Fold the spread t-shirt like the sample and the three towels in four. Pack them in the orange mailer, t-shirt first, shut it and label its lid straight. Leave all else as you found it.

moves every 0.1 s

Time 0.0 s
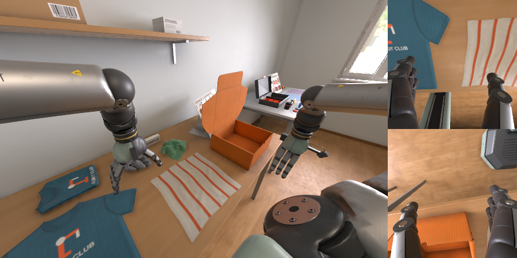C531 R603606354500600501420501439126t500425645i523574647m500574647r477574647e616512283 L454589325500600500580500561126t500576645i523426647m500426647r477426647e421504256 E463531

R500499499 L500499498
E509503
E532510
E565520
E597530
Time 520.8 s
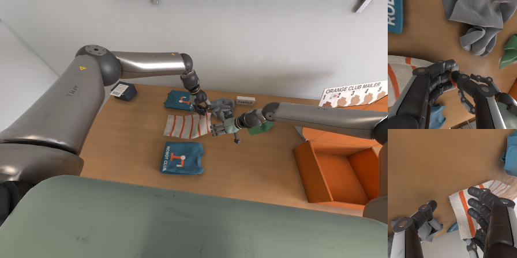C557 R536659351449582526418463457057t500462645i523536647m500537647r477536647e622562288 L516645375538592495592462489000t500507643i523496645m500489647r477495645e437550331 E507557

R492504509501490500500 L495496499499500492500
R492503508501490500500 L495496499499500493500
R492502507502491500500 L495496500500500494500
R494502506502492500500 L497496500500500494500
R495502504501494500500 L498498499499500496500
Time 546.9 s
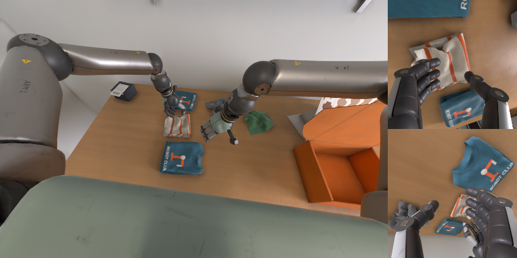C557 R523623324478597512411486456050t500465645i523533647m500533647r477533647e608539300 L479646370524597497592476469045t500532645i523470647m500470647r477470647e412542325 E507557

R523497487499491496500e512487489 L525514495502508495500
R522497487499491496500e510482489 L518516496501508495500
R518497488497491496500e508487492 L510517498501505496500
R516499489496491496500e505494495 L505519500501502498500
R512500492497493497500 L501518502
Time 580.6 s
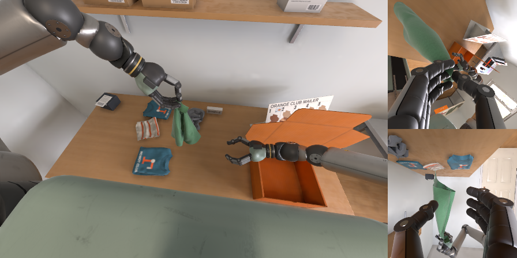C557 R543641312409537520483511402052t500464645i523534647m500534647r477534647e643562248 L486580332563578497573442537000t500507643i523495645m500489646r477495644e375538298 E507557

R487503505499502506500 L498486500500509497500e501498502
R488503505499502506500 L498487500500509497500e503498503
R488502505500503506500m500499500 L497487500500508498500
R488502504500503506500 L497487499500508498500
R488503504499502506500 L498487499500509497500
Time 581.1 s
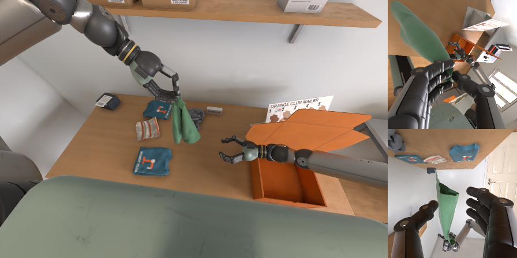C557 R537643315407528523478508403052t500464645i523534647m500534647r477534647e641568253 L485574332565575488575439527000t500507643i523495645m500489646r477495644e376537299 E507557

R487503504499502507500 L498487499500509497500
R488503504500502506500 L498487499500508497500
R488503504500502506500 L498487500500508498500
R488503504500502506500t500501500 L498487500500509498500
R488503504499503506500i500499500r500499500 L498487499500509497500
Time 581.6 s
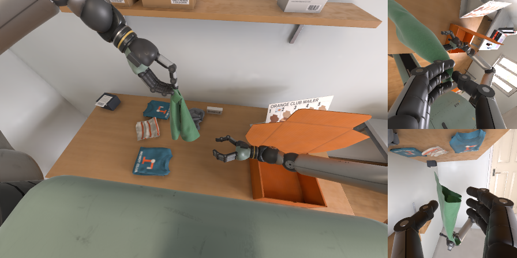C557 R530645318405516526474504403051t500464645i523534647m500533647r477534647e637576258 L484567333566571476575435513000t500507643i523495645m500489646r477495644e378535302 E507557

R488502505499503506500 L499487499500508497500
R489502504500502506500 L499488499500507498500
R491502503500502505500 L498489499500507498500
R492502502500501504500 L499491499500506498500
R495501502500501502500 L499494499500504499500
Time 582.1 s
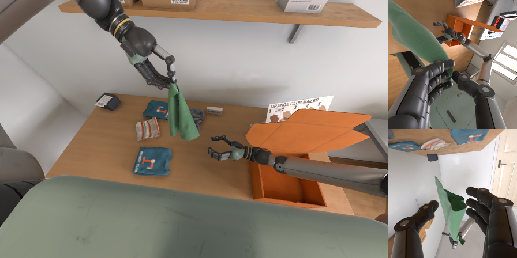C557 R525646321405508529471501404051t500465645i523533647m500533647r477533647e633584260 L483562333565569468573432504000t500507643i523495645m500489646r477495644e381532304 E507557

R497500500
hold
hold
L500499498
hold
R500499499500500501500
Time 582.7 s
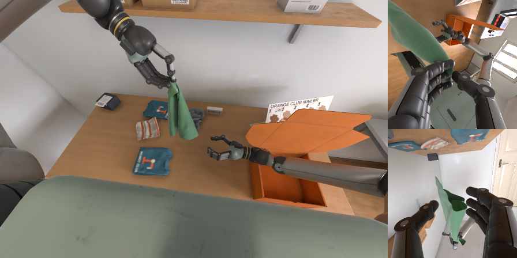C557 R524646321405507530470500404051t500465645i523533647m500533647r477533647e632584261 L483561333565569467573432503000t500507643i523495645m500489646r477495644e382531304 E507557

hold
R500499499500500500500 L501499499
hold
hold
hold
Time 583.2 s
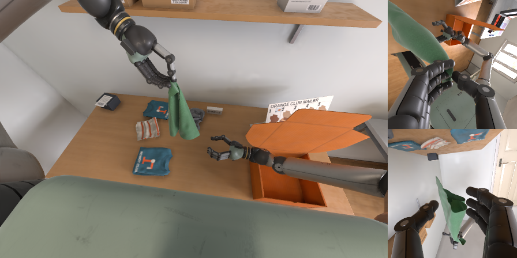C557 R524646321405507530470500404051t500465645i523533647m500533647r477533647e632584261 L483561333565569467573432503000t500507643i523495645m500489646r477495644e382531305 E507557

hold
hold
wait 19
R496500502500501500500
R491501505500503501500
R487501507501504502500
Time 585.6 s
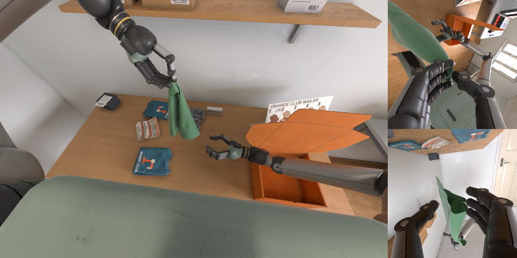C557 R523646322405506531469500405051t500465645i523533647m500533647r477533647e631586261 L483561333565569467573432503000t500507643i523495645m500489646r477495644e382531305 E507557

R484501508501505502500
R482502510501506502500
R480502511501507502500e486515510
R480501512501507502500
R480501512501507502500
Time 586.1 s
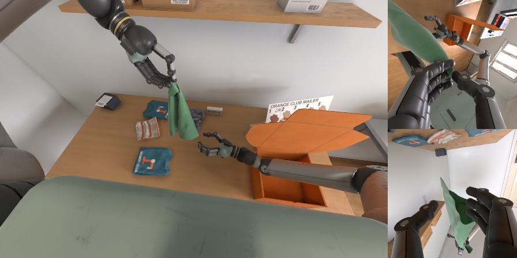C557 R513647329409502541459500409051t500465645i523533647m500533647r477533647e625594265 L483561333565569467573432503000t500507643i523495645m500489646r477495644e382531304 E507557

R480502512501507502500
R480502511501507502500
R482501510501507502500
R484501509501506502500
R487501507501504501500
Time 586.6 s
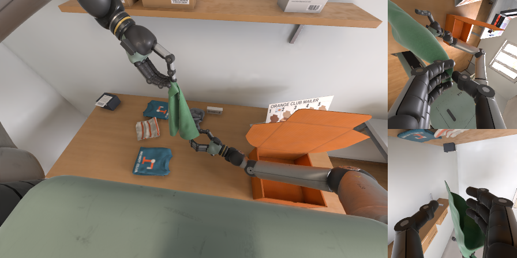C557 R503649335415497552448500415051t500465645i523533647m500533647r477533647e616603268 L483561333565569467573432503000t500507643i523495645m500489646r477495644e382531304 E507557

R491501505500503501500
R496500502500502501500
hold
hold
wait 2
R501499499
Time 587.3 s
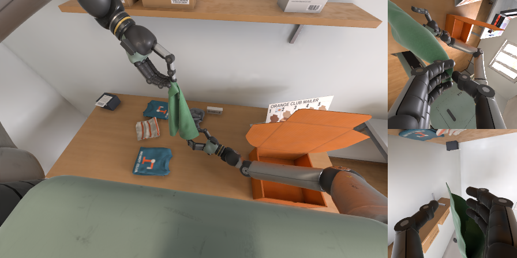C557 R500649337416496555445500416051t500465645i523533647m500533647r477533647e613605268 L483561333565569467573432503000t500507643i523495645m500489646r477495644e382531304 E507557

R502499499
hold
hold
hold
R498500500501500501500t500501500i500499500m500499500r500499500
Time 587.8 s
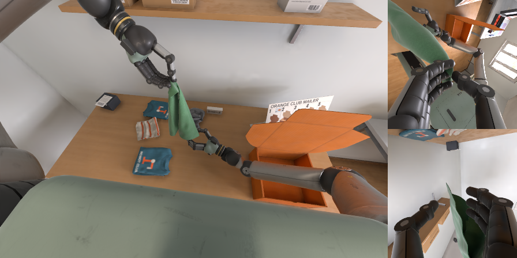C557 R501649337416496555445500416051t500465645i523533647m500533647r477533647e614605268 L483561333565569467573432503000t500507643i523495645m500489646r477495644e382531304 E507557

R495500502503501503500t500502500i500498500m500498500r500498500
R493500505504501505500t500503500
R490499506504501507500t500501500
R489500507505501508500t500502500i500499500m500499500r500499500
R488500507506502509500t500506499i500497500m500497500r500497500
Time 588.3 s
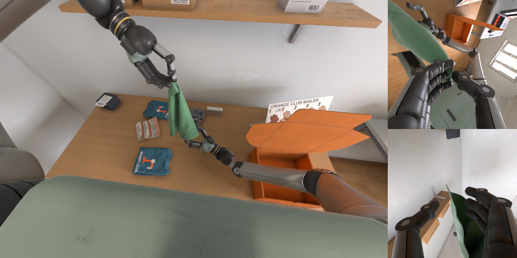C557 R496649341418482555444500417047t500467645i523531647m500532647r477532647e605612268 L483561333565569467573432503000t500507643i523495645m500489646r477495644e382531304 E507557

R489500507506502508500t500501500i500499500m500499500r500499500
R490500506505501507500t500504500i500498500m500498500r500498500
R492500504504501506500t500499500
R495499502502501504500
R498499501501501502500t500499500
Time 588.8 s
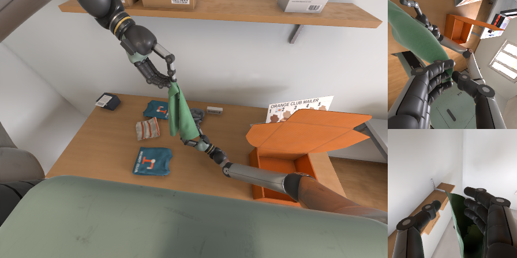C557 R491649344422470555443500418043t500469645i523530647m500530647r477530647e593620267 L483561333565569467573432503000t500507643i523495645m500489646r477495644e383531304 E507557

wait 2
Rt500502500i500498500m500498500r500498500
Ri500499500m500499500r500499500
Rt500505499i500497499m500497499r500497499
Rt500501500i500499500m500499500r500499500
Rt500503500i500498500m500498500r500498500
Rt500500501r500499500
Ri500500501m500500501r500500501
Rt500504499i500498500m500498500r500498500
Rt500502500i500499500m500499500r500499500
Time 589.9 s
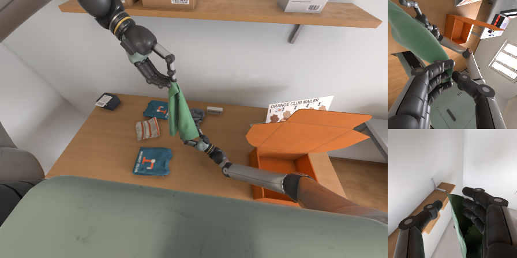C557 R491649344422469555442500418036t500473645i523526647m500527647r477527647e592620267 L483561333565569467573432503000t500507643i523495645m500489646r477495644e382531304 E507557

Rt500502499
Rt500505499i500497499m500497499r500497499
Rt500502500i500497500m500497500r500497500
Ri500499500m500499500r500499500
Rt500504499i500498500m500498500r500498500
Rt500502500i500498500m500498500r500498500
Rt500500501i500499500m500499500r500499500
Rt500502500i500498500m500498500r500498500
Rt500500501i500499500m500499500r500499500
Ri500499500m500500501r500500501
Rt500504499i500498500m500498500r500498500
Rt500501500i500499500m500499500r500499500
Rt500502500i500496500m500495500r500495500
Rt500502500i500499500m500498500r500498500
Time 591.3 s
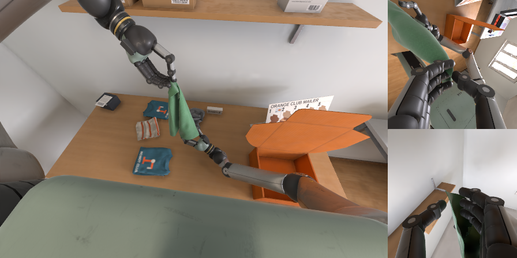C557 R491649344422469555442500418023t500480645i523520646m500521647r477521647e592620267 L483561333565569467573432503000t500507643i523495645m500489646r477495644e382531304 E507557

Rt500501500r500499500
Rt500503500i500497500m500497500r500497500
Rt500501500i500499500m500498500r500499500
Rt500504498i500498499m500497499r500497499
Rt500501500i500498500m500497500r500497500
Rt500501500i500499500m500499500r500499500
Rt500504499i500498500m500498499r500498499
Rt500500501i500499501m500499500r500499500
Rt500501500i500499500m500499500r500499500
Rt500503499i500498500m500497500r500497500
Rt500501500m500498500r500498500
Ri500499500m500499500r500499500
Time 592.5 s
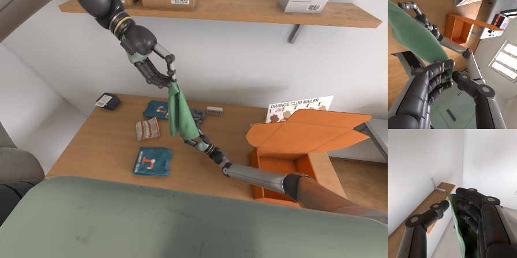C557 R491649344422469555442500418010t500485644i523514646m500513646r477513646e592620267 L483561333565569467573432503000t500507643i523495645m500489646r477495644e382531304 E507557

Rt500503499i500497499m500499499r500499499
Rt500500501i500498500m500500501r500499500
Rt500501500i500499500m500499500
Rt500504499i500498500m500497500r500498500
Rt500499501i500501501m500499500r500501501
Rt500502500i500499500m500499500r500499500
Rt500499501
Rr500499500
Rt500503499i500498500m500498500r500498500
Rt500499500i500501500m500501500r500501500
Rt500503499i500499500m500499500r500499500
Rt500500501
Rt500503500i500496500m500496500r500496500
Rt500503501i500496500m500496500r500496500
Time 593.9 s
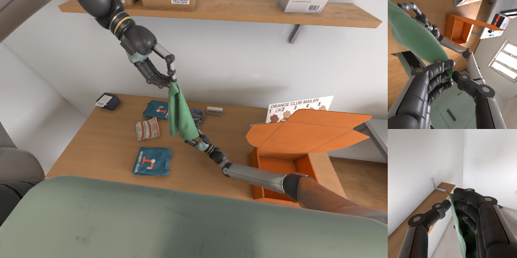C557 R491649344422469555442500418004t500488645i523511646m500510646r477510646e592620267 L483561333565569467573432503000t500507643i523495645m500489646r477495644e382531304 E507557

Rt500504500i500496500m500495500r500496500
Rt500504500i500495500m500495500r500496500
Rt500505500m500494500r500496500
Ri500495500m500493499r500495500
Rt500502499i500495500m500497499r500495500
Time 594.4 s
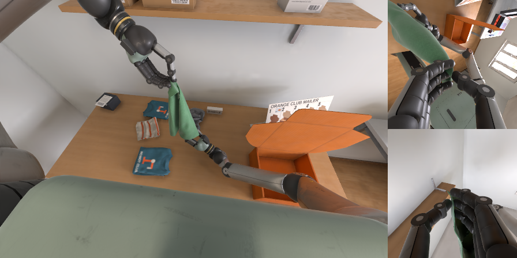C557 R491649344422469555442500418000t500491646i523505647m500508648r477505646e592620267 L483561333565569467573432503000t500507643i523495645m500489646r477495644e382531304 E507557

Ri500495500r500495500
Rt500507497i500499499m500493497r500499499
Rt500511496i500499499m500491497r500499499
Rt500513494i500498498m500490496r500498498
hold
